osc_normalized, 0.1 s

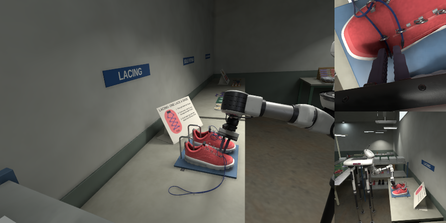R 647 -169 85, 27 41 -87, 96 -17 21, 11. Base. Camera 564 745 639, 40 -86 -32, -92 -39 -9

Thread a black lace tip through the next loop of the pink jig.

[0.000, 0.009, -0.013, -0.013, 0.004, -0.003, 0.75, 0.000, 0.000, 0.000]
